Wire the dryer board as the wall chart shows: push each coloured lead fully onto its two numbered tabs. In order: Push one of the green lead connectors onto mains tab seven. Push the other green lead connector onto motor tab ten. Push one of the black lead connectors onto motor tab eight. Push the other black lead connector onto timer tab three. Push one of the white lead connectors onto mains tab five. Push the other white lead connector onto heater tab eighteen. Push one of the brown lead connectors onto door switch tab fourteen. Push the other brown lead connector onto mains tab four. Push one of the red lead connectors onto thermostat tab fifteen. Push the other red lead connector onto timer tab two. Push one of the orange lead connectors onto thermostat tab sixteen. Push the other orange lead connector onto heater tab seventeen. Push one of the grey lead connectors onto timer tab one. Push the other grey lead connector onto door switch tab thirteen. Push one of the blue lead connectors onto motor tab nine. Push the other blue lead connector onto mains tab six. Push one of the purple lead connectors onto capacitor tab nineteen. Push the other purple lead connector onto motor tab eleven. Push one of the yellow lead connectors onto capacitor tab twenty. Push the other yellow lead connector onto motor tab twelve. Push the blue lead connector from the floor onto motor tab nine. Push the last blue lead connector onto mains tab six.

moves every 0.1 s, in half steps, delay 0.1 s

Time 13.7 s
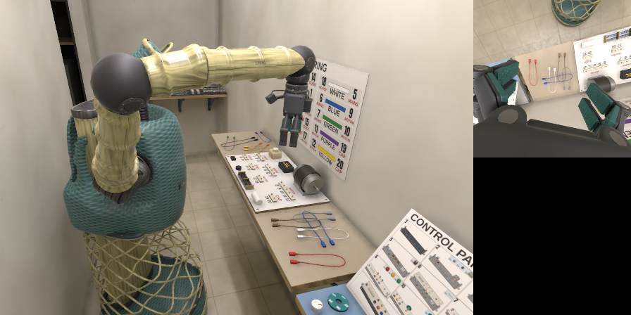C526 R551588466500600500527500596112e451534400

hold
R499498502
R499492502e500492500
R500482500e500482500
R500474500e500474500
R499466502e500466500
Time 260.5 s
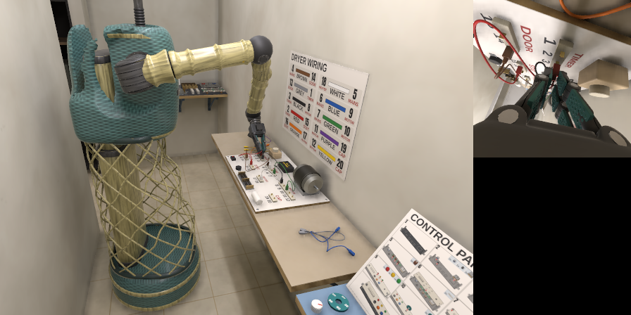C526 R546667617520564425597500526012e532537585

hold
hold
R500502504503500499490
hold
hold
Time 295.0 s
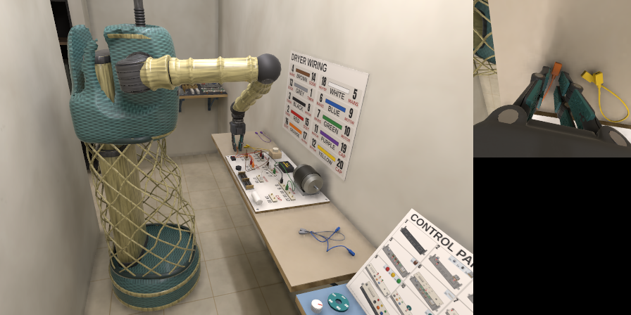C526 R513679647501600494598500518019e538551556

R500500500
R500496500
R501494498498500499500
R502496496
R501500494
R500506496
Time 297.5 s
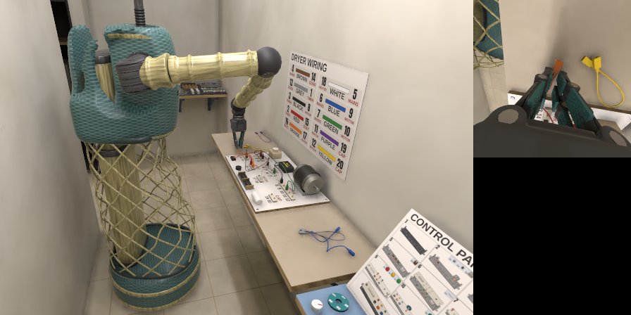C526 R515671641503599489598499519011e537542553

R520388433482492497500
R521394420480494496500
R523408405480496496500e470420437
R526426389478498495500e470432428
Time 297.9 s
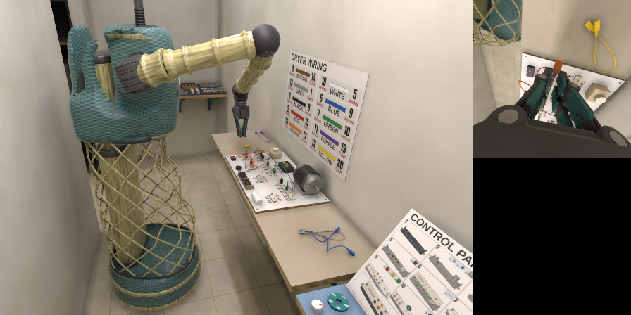C526 R519648627507597477597499525011e532521544

R526442378478500495500
R527452372478500495500
R526456374477500497500
R527456372478500495500
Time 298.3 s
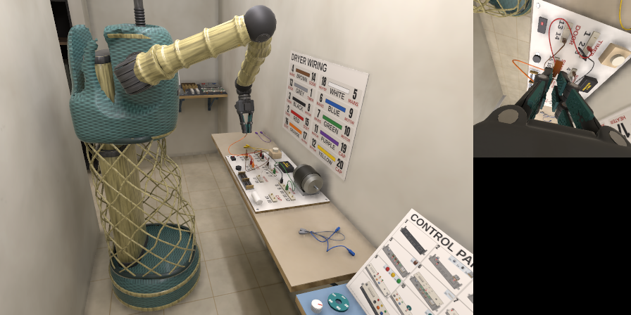C526 R524634602511593464597499526011e525508527

R527456372478500495500e456458425
R527454370478500495500e453462423
R527456370478502495500
R528464375478500495500
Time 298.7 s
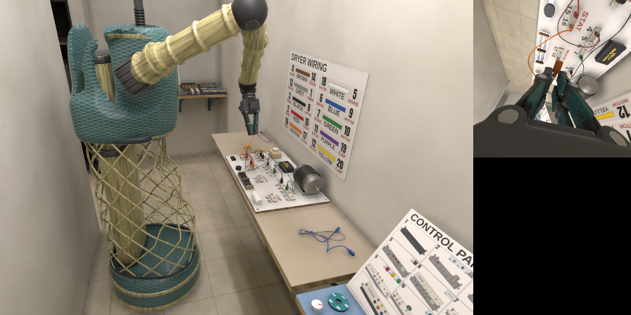C526 R530625574514586451596500526011e515499510

R529500391475500493500
R533546414473500493500
R530590461475500493500e560562558
R524618504478500495500e582588587
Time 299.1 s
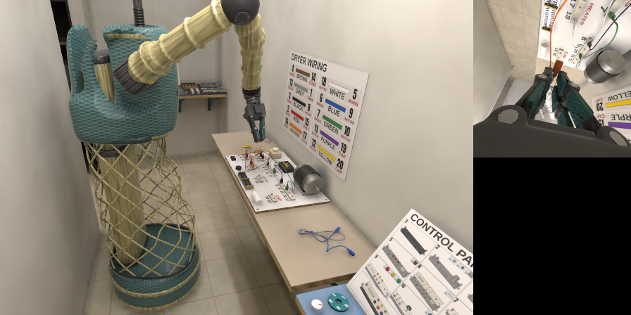C526 R536625550517576438596500526011e511496503

R518630525483500495500e585604602
R513624530485500494500e572604596
R504604530491500496500
R498584530494498498500
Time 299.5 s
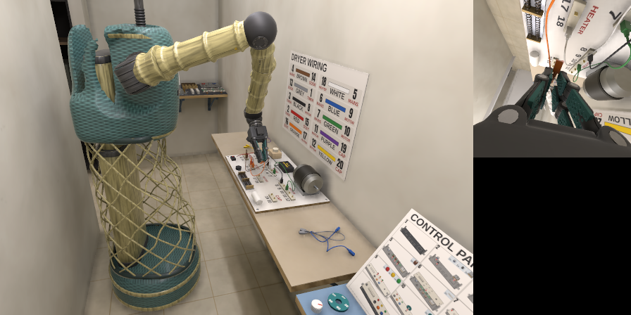C526 R541651553519566428597500526011e527517522

R496556524
R495532517
R496514509
hold
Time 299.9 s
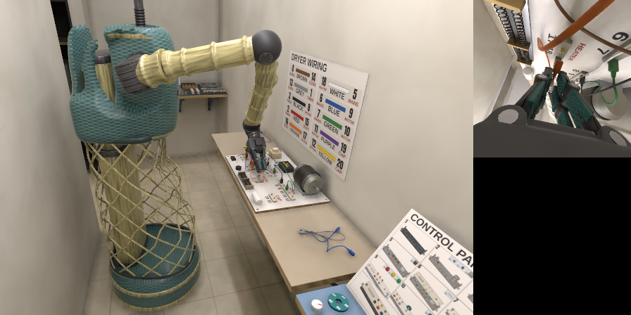C526 R540664558520564426597500526011e533528532

hold
hold
R502510501
R502518501
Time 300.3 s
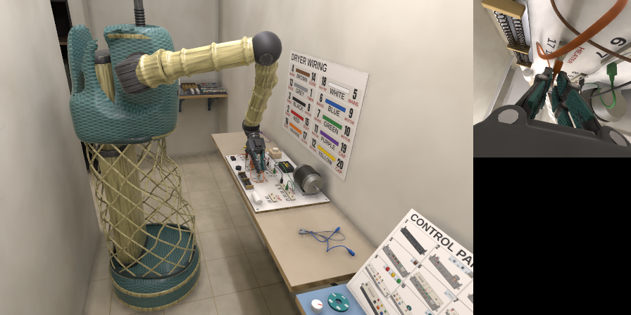C526 R540665558520564426596500526011e533529532

R501516503
R500508504
R499506506
R498506510502500501500
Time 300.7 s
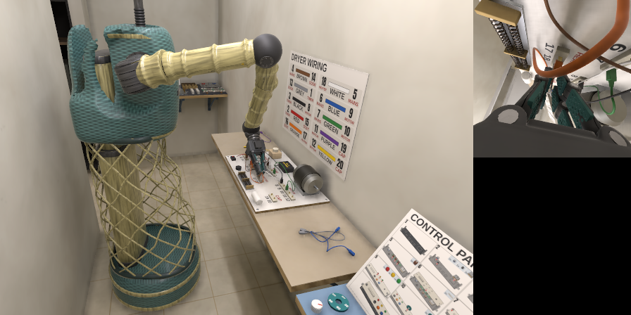C526 R540667558520564426596500526011e534531533

R496504514
R496502514
R496502515
R496502515
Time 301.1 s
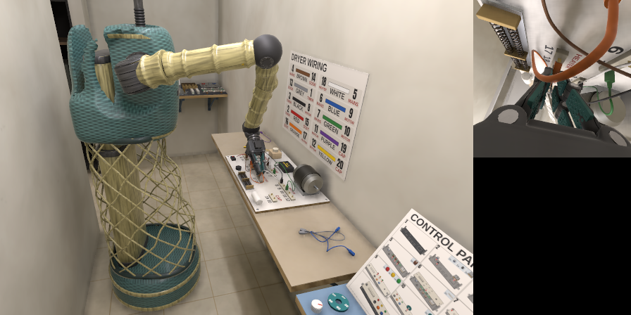C526 R540668559520564426597500526012e534532534

R496502515
R496502514
R497502512
R498502510
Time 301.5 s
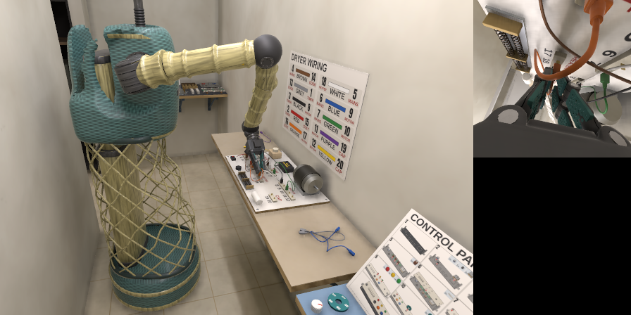C526 R540667561520564426596500526012e534532535

R499502508
hold
hold
hold
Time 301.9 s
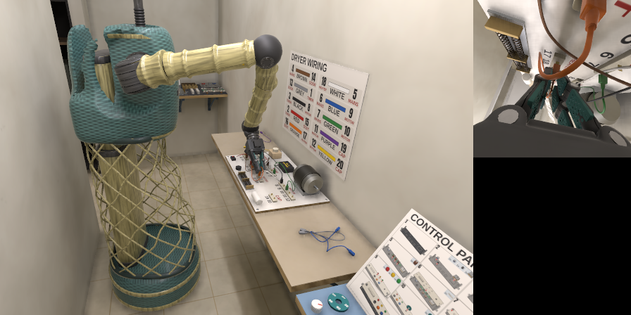C526 R539668562520564426597500526012e534532536

R498502506502500501494
R498502506502500501494
R498502504502500501494
hold
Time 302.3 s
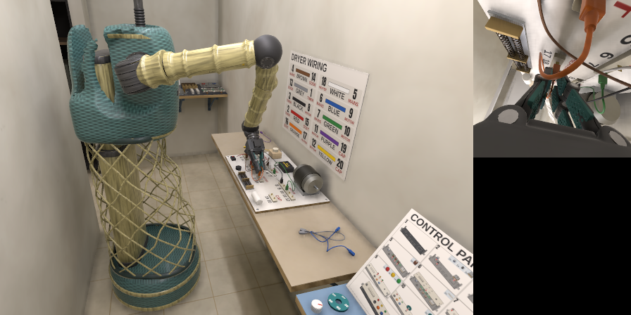C526 R539668562520564426597500526011e534532536

R499502506498500499500
R498502510488500497500
R498504510486500496500
R499508508
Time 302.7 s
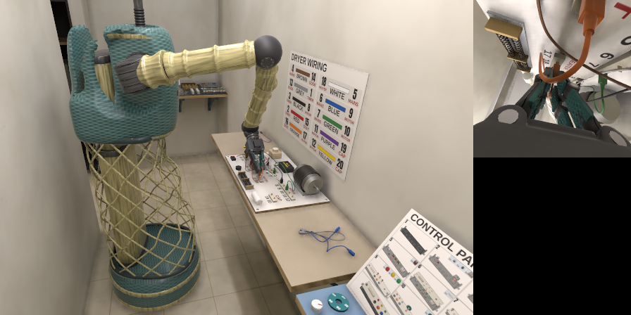C526 R539668563521560423597500526011e535533540

R498514504
R499518502
R500518500
R500518500
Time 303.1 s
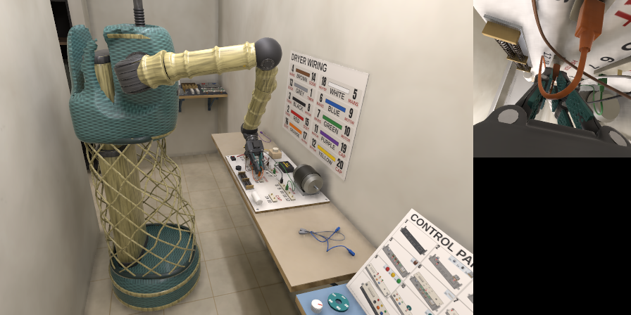C526 R539669563521557421597500526011e536535543

R500522500
R501526498
R502502501502500501500
hold
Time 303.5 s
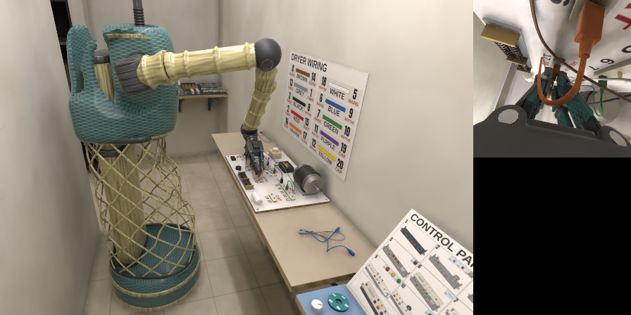C526 R539669563522556420597500526011e536536544

hold
hold
hold
hold
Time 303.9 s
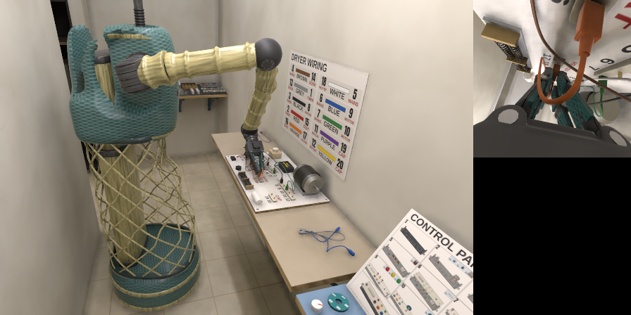C526 R539669563521557421597500526011e536536543

R501500503
hold
hold
R501498503
hold
hold
R500500500500500500500
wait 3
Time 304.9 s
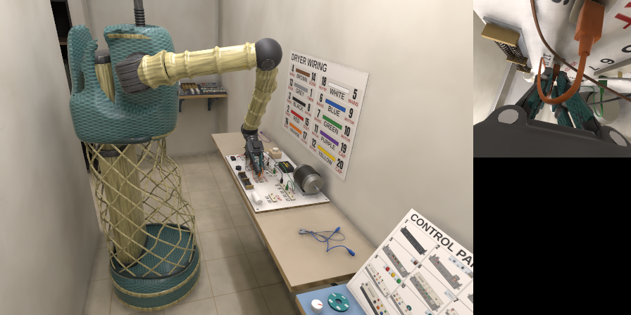C526 R539669563521557421597500526011e536535543

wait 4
R500500500500500500515
hold
hold
hold
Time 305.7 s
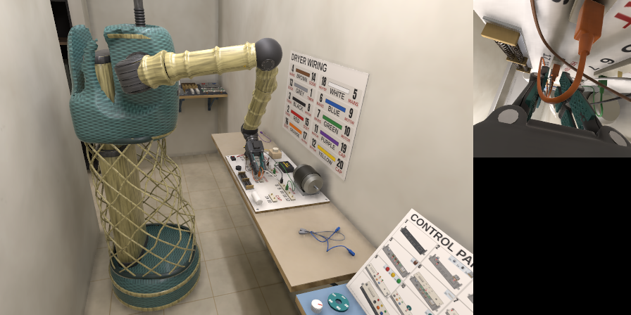C526 R539669563521557421597500526027e536535543

R498496504
R496488514
R493474525504498500500
R488452543512498503500
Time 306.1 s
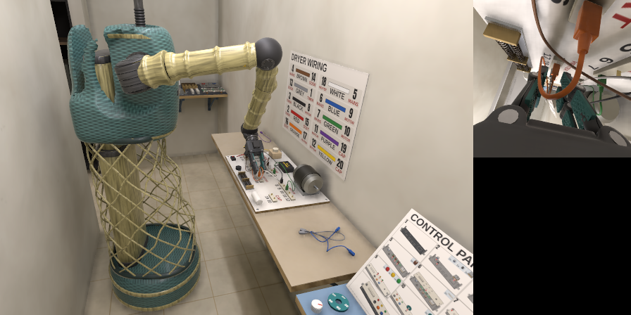C526 R539668564521557421597500526026e536535544

R484436552524500506500
R487438546543500512500e471424416
R492444534560500517500e453396401
R497450516567498520500e434374400
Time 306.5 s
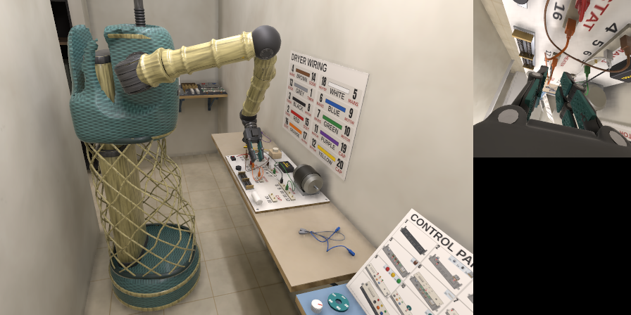C526 R536657574519572433596500527026e532523535

R503452503571494522500e418376391
R519466465561486520500e416396392
R539482419544476514500e424422404
R553496388526470511500e439464400
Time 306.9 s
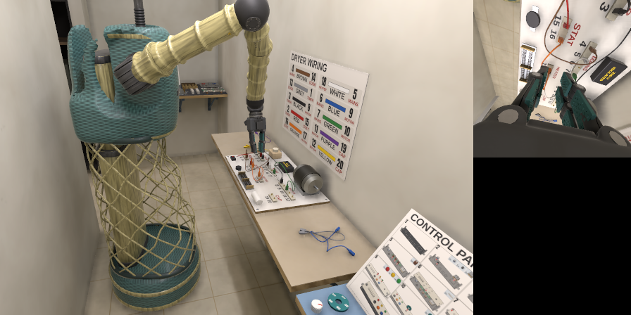C526 R537647574509596474595500532026e516498515

R556506380513468506500e451504392
R557512378506468502500
R554512379502466501500
R554510379501466503500
